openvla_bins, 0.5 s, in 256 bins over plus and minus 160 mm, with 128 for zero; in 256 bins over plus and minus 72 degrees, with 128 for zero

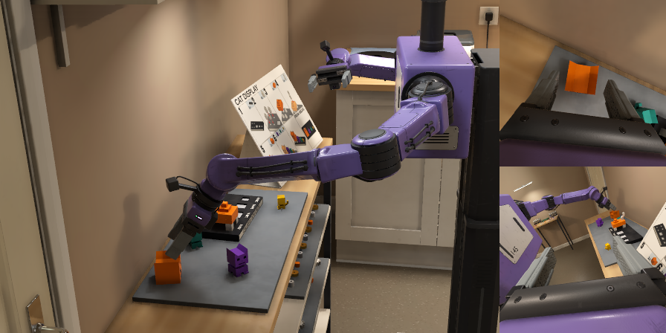R 235 -248 2198, -28 44 -85, -93 10 35, 94. L -173 177 1665, -56 78 29, -4 -38 92, 74. Base. Camera 893, -4 -92 -38

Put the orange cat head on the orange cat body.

128 128 128 128 128 128 255 115 151 137 128 128 128 177 128 128 128
